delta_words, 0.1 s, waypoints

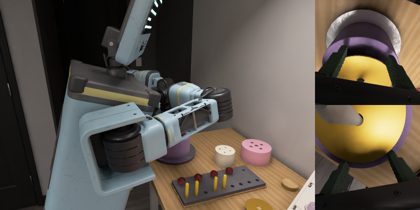R 51 480 952, 6 99 12, 93 -1 -36, 71. L 51 477 1078, 6 99 -13, 93 -1 37, 71. Base. Camera 1478, 0 33 95, 100 1 0

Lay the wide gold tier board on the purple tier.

R down 16 away 5 tipaway 2 ccw 1 close 1 L down 18 near 6 tipnear 1 cw 1 close 1
